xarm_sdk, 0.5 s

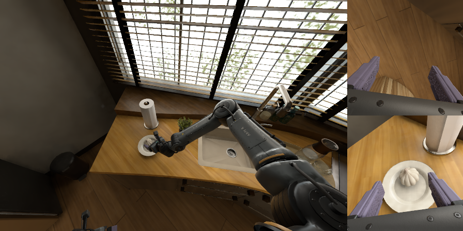R 614 -213 1045, 79 5 -61, 6 -100 0, 84. L 404 230 982, 3 -7 -100, -44 -90 5, 94. Base. Head -43 49. Camera 217 -53 1778, 48 -45 -75, -68 -73 0
right.set_servo_cartesian([614.1, -213.4, 1045.0, -179.8, -52.5, 3.3])
right.set_gripper_position(760)
left.set_servo_cartesian([404.0, 230.3, 982.1, 177.0, -3.1, -25.8])
left.set_gripper_position(850)
base.move(0.0, 0.0, 0.0)
head.move(-43.0, 48.6)

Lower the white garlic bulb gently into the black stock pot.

right.set_servo_cartesian([625.6, -211.9, 1027.5, -180.0, -53.1, 3.5])
left.set_servo_cartesian([403.9, 230.1, 982.0, 176.9, -3.1, -25.8])
